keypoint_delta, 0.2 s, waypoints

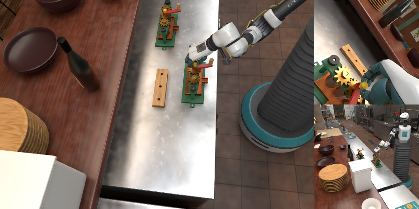R 78 913 655, -8 98 17, -99 -6 -13, 10, tips 15 34 124, 24 60 126, 7 58 125, -10 43 56, -22 41 51. Base. Camera 1078, -10 89 44, 99 11 0

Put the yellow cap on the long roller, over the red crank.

R501504499489500500509501503t503515495i499491497m500495498r500500500l500500500 B500500500
